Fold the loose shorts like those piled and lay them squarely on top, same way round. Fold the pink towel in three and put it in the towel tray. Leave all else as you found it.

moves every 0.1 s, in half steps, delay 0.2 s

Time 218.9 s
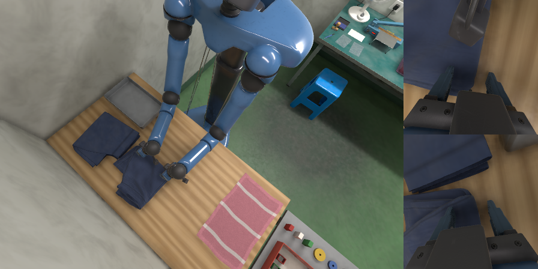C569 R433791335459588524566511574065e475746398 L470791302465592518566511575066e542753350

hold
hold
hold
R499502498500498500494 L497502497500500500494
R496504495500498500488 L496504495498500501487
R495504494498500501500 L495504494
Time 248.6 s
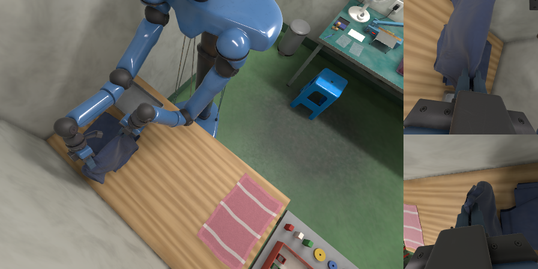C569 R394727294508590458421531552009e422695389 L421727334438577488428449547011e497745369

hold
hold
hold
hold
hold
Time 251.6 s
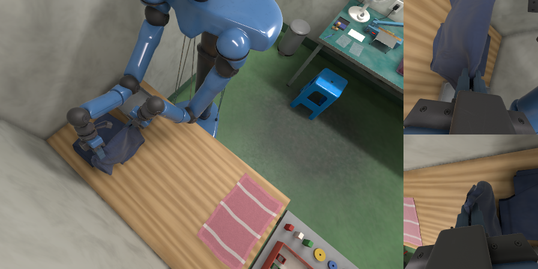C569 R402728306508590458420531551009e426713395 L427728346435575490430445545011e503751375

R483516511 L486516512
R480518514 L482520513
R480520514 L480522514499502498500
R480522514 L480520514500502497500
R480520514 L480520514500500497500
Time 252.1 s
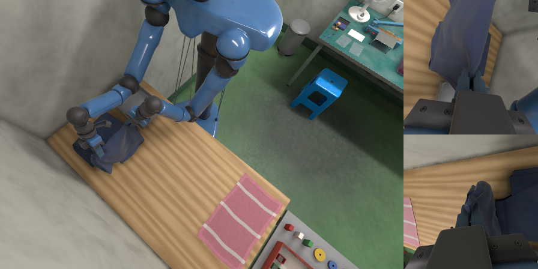C569 R399732309508590458420531551009e424716397 L424732349435575491430445545011e504752378

R479520512 L480520514497500497500
R480522514 L480520514497500497500
R479522515497500500500 L480522514499500496500
R479520515 L479522515499500496500
R479522515499500498500 L479520515497500497500
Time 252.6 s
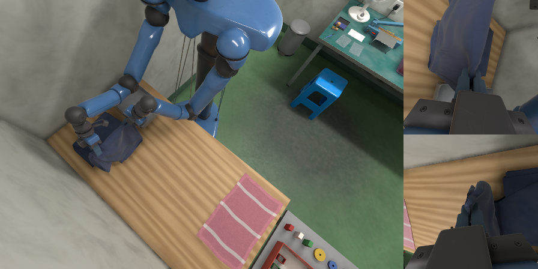C569 R393738312508590458420531551009e422720401 L419738352437577490428447546011e503753381

R479524515499500498500 L479522515497500497500
R476524515 L477524516499500496500
R477524516497500500500 L477524516499500496500
R477524516 L477522516497500497500
R479522515 L480522514497500497500
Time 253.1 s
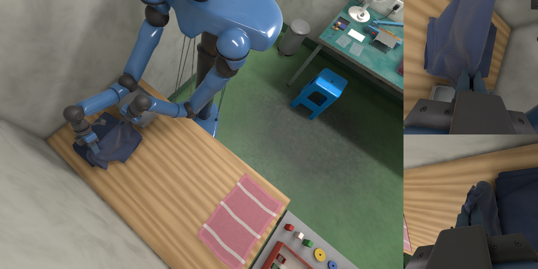C569 R387745316509590456420533551009e420723405 L412745356441580489426451547011e502753384

R482518513499500498500 L482518513
R486512509 L488512510
R492508506 L492506506499500498500
L498504504
hold
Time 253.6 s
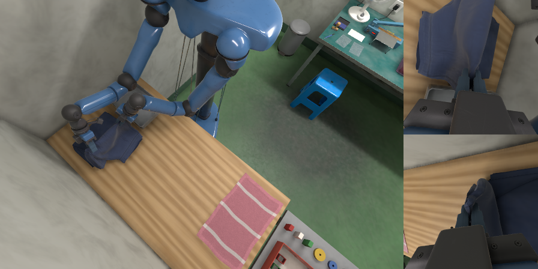C569 R381751320510589455421534551009e418726408 L407751360442581488425454547011e500752387

R500498500
L500498500
hold
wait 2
R497502503 L498502501
R494506505 L494506505502500499500
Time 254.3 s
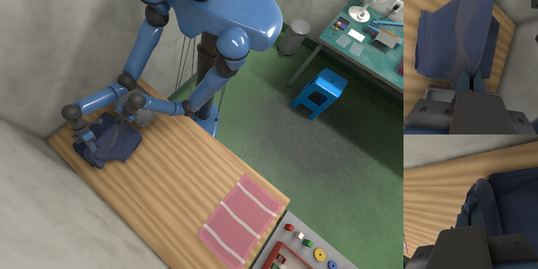C569 R380752320510589455421534551009e417726409 L406752360443581488425455548011e500752387

R488514510497500500500 L486514512500500497500
R479520515 L479520515499500496500
R471524519497500500500 L473526517499500496500
R470528520497500500500 L470528520499502496500
R470530520 L470530520498502494500
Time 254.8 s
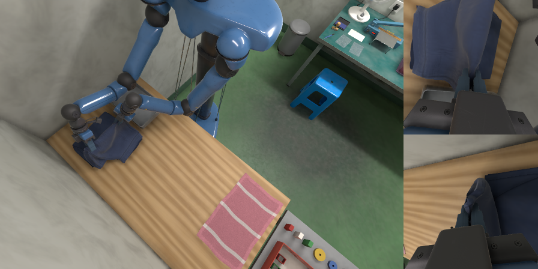C569 R377755323510588454421535550009e417728411 L402755362445583488424457548011e499752388

R470528520497500500500 L470528520498500494500
R471528519497500500500 L473528520499500496500
R470528520497502500500 L473526520499500496500
R473528520497502500500 L473526520498500494500
R471528519497500500500 L471526519498502494500
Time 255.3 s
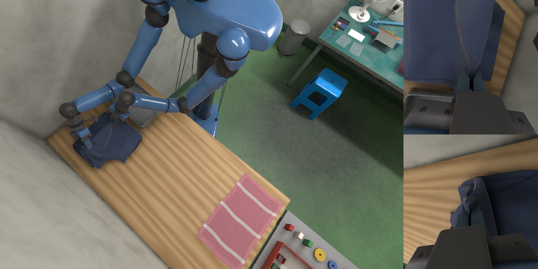C569 R368764328510587452421537550009e413730415 L394764368449585487422461549011e494749390

R471528519497500500500 L470526520497502497500
R470528520496500498500 L471526519497500497500
R471530521496500498500 L473524520496500495500
R470528520496502498500 L473524520496500495500
R471528519496502498500 L471524519496500495500
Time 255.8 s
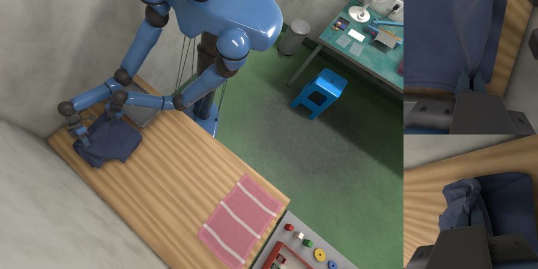C569 R360772333511586450422539549009e410730419 L386771373453587485421466551011e489746392

R474526519 L471522519498500494500
R476524518497500500500 L474520519499500496500
R476520515496500498500 L477520516497500497500
R477518514 L483516511497500497500
R483514511 L491506508
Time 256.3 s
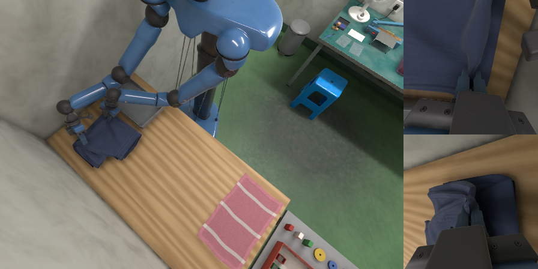C569 R353779338512584447423542549009e406730422 L378778378458589483419472551011e482741395

R491508508
hold
hold
hold
L500500500
